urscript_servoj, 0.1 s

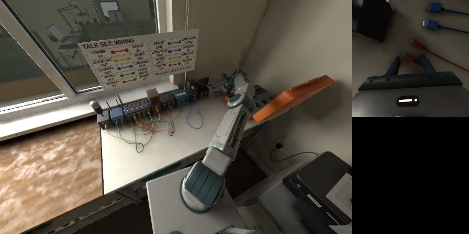R joints 56 74 39 34 -14 69 -70, 642 -472 16, 37 20 -91, 48 -88 0, 55. Torso joints 409. Base. Camera -2 125 638, 62 -21 -75, -32 -95 0
servoj([0.9806, 1.2940, 0.6825, 0.5909, -0.2496, 1.2108, -1.2280])
rq_move(127)
set_torso([0.409])
set_base([0.000, 0.000, 0.0000])

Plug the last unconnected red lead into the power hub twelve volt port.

servoj([0.9800, 1.2952, 0.6826, 0.5886, -0.2495, 1.2119, -1.2287])
rq_move(219)
set_base([0.000, 0.000, 0.0001])
